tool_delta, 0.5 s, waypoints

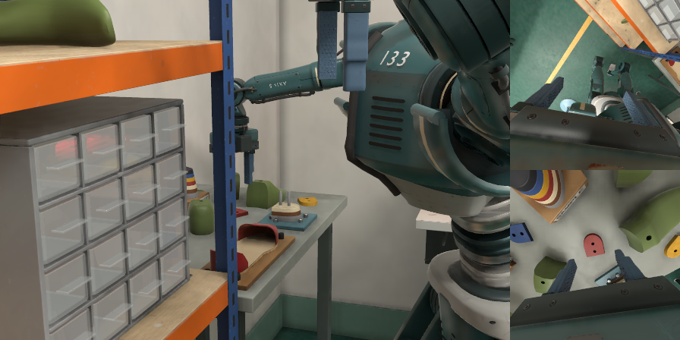R -52 380 1562, 0 100 -1, 76 1 65, 71. L 87 60 721, 0 100 1, -11 -1 99, 110. Base. Camera 460, 0 22 98, 100 1 0

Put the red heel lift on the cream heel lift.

R501496567500500500500 L500500500
